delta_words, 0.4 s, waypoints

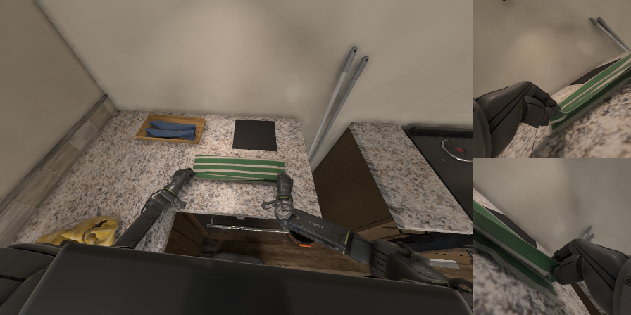R 202 665 351, 13 76 64, 15 -65 74, 0, tips 9 47 99, 19 41 103, 3 51 106, -10 41 102, -23 43 92. L -209 665 370, 36 74 57, -15 65 -75, 0, tips 14 -45 101, 20 -48 106, 3 -45 105, -10 -39 102, -23 -41 92. Base. Head 6 54. Camera 1605, 0 81 58, 100 0 0

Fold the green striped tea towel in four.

R left 1 down 2 near 11 tipaway 0t505488504i500506501m500497499r500506500l500507500 L left 1 down 3 near 9 tipaway 1t499508501i498503497m500498499r500490501l499492500
